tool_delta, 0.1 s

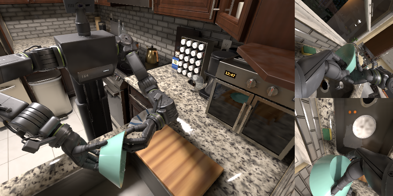R -109 369 253, 100 3 -7, -4 99 -11, 81, tips 11 -12 102, 17 87 105, 3 87 106, -11 83 103, -23 80 90. L -74 356 309, -98 -2 -22, -22 -14 97, 0, tips 14 -33 104, 18 -45 105, 4 -44 105, -10 -48 102, -22 -49 91. Camera 628, 0 57 82, 100 -1 0

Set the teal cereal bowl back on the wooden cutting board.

R495500503476497503491t500522505i501489503m501489500r500498500l500501500 L495504499495522490500t502466479i498520489m500507497r500505498l501501500
